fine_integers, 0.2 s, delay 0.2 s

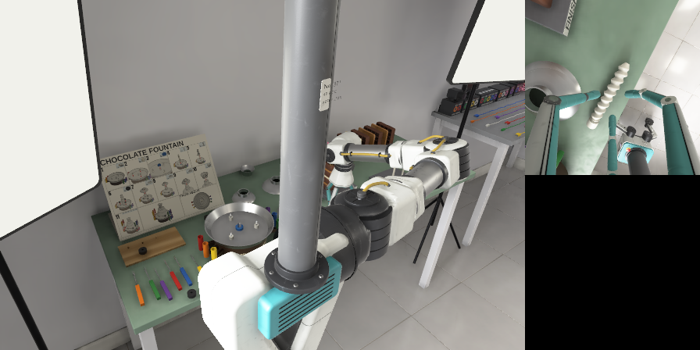R 425 -634 57, 0 1 -100, -98 21 0, 55, tips 0 -34 200, 30 17 200, -29 17 200. Base. Camera -288 255 907, 68 -52 -52, -60 -80 1
42514,-63396,5669,-19735,24368,36,5505,0,-3394,19970,2951,1711,19964,-2926,1676,19951,0,0,0

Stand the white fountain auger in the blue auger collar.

42559,-63587,2373,-19883,24332,-36,5444,0,-3255,19972,2809,1620,19965,-2840,1636,19954,3,9,0
